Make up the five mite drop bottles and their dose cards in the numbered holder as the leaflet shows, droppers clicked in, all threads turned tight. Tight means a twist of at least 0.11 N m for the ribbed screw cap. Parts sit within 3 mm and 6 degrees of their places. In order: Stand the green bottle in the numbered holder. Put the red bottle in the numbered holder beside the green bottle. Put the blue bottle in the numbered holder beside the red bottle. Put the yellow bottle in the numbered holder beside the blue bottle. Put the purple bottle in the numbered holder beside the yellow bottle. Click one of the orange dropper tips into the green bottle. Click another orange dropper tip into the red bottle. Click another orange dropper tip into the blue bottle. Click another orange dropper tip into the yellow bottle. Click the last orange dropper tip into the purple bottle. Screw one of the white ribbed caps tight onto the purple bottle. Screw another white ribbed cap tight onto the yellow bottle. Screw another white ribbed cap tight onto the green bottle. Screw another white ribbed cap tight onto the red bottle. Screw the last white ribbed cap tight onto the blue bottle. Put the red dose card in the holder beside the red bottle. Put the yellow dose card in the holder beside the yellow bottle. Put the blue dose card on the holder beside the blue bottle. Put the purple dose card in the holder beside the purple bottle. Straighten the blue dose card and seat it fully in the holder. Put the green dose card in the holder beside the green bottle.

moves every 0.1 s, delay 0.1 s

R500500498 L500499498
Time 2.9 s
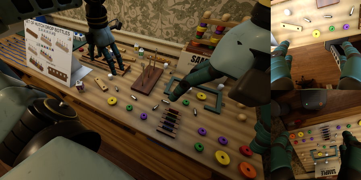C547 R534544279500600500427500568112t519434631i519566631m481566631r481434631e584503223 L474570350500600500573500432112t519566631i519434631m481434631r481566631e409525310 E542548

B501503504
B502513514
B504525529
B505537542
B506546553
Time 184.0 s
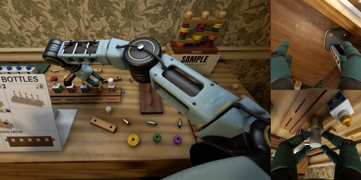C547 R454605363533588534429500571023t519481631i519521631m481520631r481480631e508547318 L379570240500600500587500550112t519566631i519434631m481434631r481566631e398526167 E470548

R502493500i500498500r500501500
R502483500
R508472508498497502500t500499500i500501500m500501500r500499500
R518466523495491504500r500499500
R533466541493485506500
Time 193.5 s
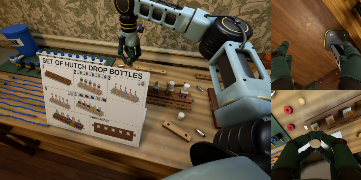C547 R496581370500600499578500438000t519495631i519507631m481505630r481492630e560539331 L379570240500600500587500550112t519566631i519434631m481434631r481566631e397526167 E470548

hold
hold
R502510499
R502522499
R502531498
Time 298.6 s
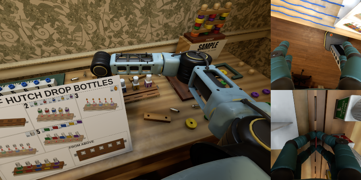C547 R472619343498600507472492596000t518494630i519508631m481507631r481493631e549563332 L379570241500600500587500550112t519566631i519434631m481434631r481566631e397527167 E470548

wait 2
Rt500502499i500495498m500495498r500505498
Rt500499500i500500501m500500501r500499500
Rt500498500i500502500m500502500r500498500
Rt500497500i500504500m500504500r500496500
hold
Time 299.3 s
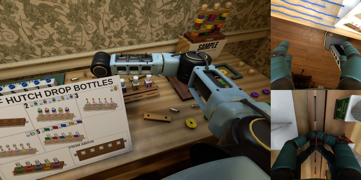C547 R472619343498600507472492596002t518492631i519510631m481509631r481491631e549563332 L379570241500600500587500550112t519566631i519434631m481434631r481566631e397527167 E470548

Rt500498500r500498500
Ri500500499
Ri500499500
Rt500499500r500499500
Ri500500501
Ri500501500
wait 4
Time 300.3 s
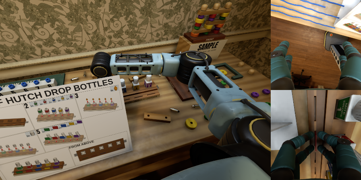C547 R472619343498600507472492596006t518489631i519512631m481511631r481488631e549564332 L379570240500600500587500550112t519566631i519434631m481434631r481566631e397527167 E470548

R503499500
hold
hold
Rt500499500
Rm500501500
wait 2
R504484500
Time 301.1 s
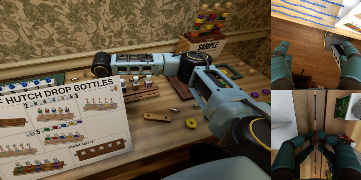C547 R472619343498600507472492596007t518488631i519512631m481512631r481488631e550563332 L379570240500600500587500550112t519566631i519434631m481434631r481566631e397527167 E470548

R510468500t500499500i500501500m500501500r500499500
R529452501499500500500e527479501
R549445502r500499500e545477498
R569447503e561476493
R582452503498500499500
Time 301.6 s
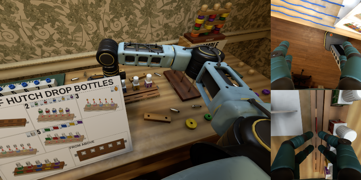C547 R484604343497600507472493596009t518487631i519513631m481513631r481487631e562558332 L379571240500600500587500550112t519566631i519434631m481434631r481566631e397527167 E470548

R589459503
R592464503
R594469503
R595473503498500498500
R596477503
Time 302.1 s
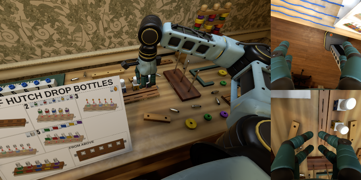C547 R518590345497600506472494596009t518487631i519513631m481513631r481487631e591553319 L379570241500600500587500550112t519566631i519434631m481434631r481566631e397527167 E470548

R597479503
R597483502498500499500
R598485502
R598489502498500498500e535500440
R598492502e527502443
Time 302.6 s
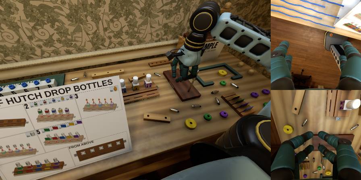C547 R555583346498600504471496596009t518487631i519513631m481513631r481487631e611551295 L379570241500600500587500550112t519566631i519434631m481434631r481566631e396527167 E470548

R599496503e520504449
R599500503499500499500e515496451
R599506502
R599511502499500498500
R597519502499500498500
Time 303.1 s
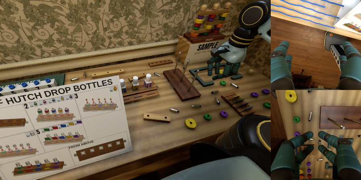C547 R592584347498600502471497596009t518487631i519513631m481513631r481487631e617550277 L379570241500600500587500550112t519566631i519434631m481434631r481566631e396527167 E470548

R593529502
R586543502499500498500
R576555501e501504494
R558565500e501508500
R541567499500500497500
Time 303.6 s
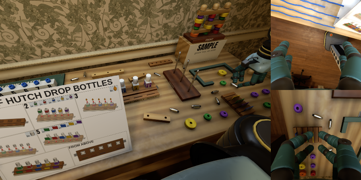C547 R624600348498600500471499596009t518487631i519513631m481513631r481487631e617550272 L379570241500600500587500550112t519566631i519434631m481434631r481566631e396527167 E470548

R523551499
hold
hold
hold
hold
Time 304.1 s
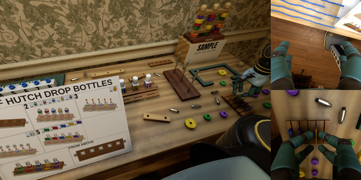C547 R629613348500600500471500596009t518487631i519513631m481513631r481487631e618552273 L379570241500600500587500550112t519566631i519434631m481434631r481566631e396527167 E470548

R500500499500500500500
hold
R499502501
R499505503
R499510503
R499514501
R500514500
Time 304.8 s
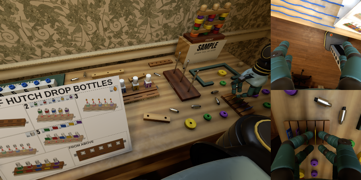C547 R629616349500600500471500596009t518487631i519513631m481513631r481487631e617552274 L379570241500600500587500550112t519566631i519434631m481434631r481566631e396527167 E470548

R500513499t500504500i500496500m500495500r500505500
R500509498
R500506497t500504500i500496500m500495500r500505500
Rt500504500i500496500m500495500r500505500
Rt500504500i500496500m500495500r500505500
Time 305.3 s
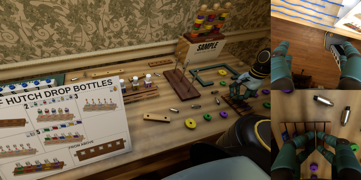C547 R629620349500600500471500596001t518491631i519509631m481508631r481492631e617552274 L379570241500600500587500550112t519566631i519434631m481434631r481566631e396527167 E470548

Rt500502501i500496501m500500499r500500499
Rt500502499i500496498m500495497r500505497
R500500499t500505497i500492495m500490495r500510495
Ri500491494m500489495r500511495
Ri500492496m500490496r500510496
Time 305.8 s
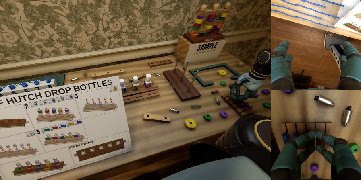C547 R629620349500600500471500596000t518493631i519507631m481507631r481493631e617552274 L379570241500600500587500550112t519566631i519434631m481434631r481566631e396527167 E470548

hold
hold
R499499499
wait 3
R494485496
R486472492
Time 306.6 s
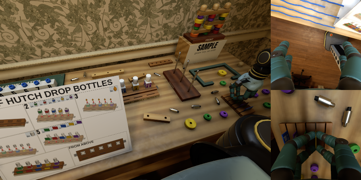C547 R629620348500600500471500596000t518493630i519507630m481507631r481493631e617552274 L379570241500600500587500550112t519566631i519434631m481434631r481566631e396527167 E470548

R465465483501500500500
R443466475501500501500e502496470
R426472470501500501500e501497471
R416478470501500501500e501500476
R411484472e500499489
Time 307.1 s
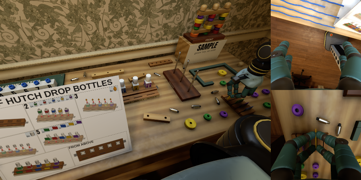C547 R612608342500600502471498596000t518493630i519507630m481507631r481493631e618550264 L379570241500600500587500550112t519566631i519434631m481434631r481566631e396527168 E470548

R408488476e501500501
R407491481500500502500e500500517
R406493486501500502500e499503532
R405495492
R405497496501501502500
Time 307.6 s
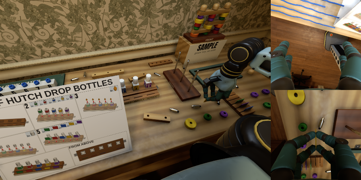C547 R577604335500600503471497596000t518493630i519507630m481507631r481493631e618551271 L379570241500600500587500550112t519566631i519434631m481434631r481566631e396527168 E470548

R405499502
R405501507
R405504512501500502500
R405506517
R407509522502500502500
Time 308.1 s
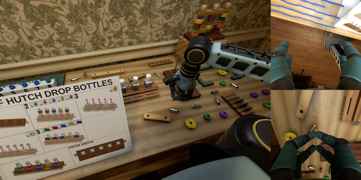C547 R541604337500600504472496596000t518493630i519507630m481507631r481493631e606553303 L379570241500600500587500550112t519566631i519434631m481434631r481566631e396527167 E470548

R410513525e430510570
R420521525502501502500e434510554
R435526522e442511539
R457522515e462508523
R477513508502500502500e479506511
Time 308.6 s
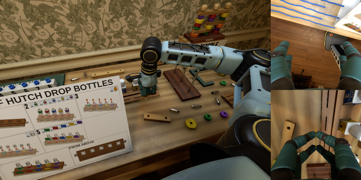C547 R510611347499600505473495596000t518493630i519507630m481507631r481493631e583557324 L379570241500600500587500550112t519566631i519434631m481434631r481566631e397527167 E470548

hold
hold
hold
hold
R500500499
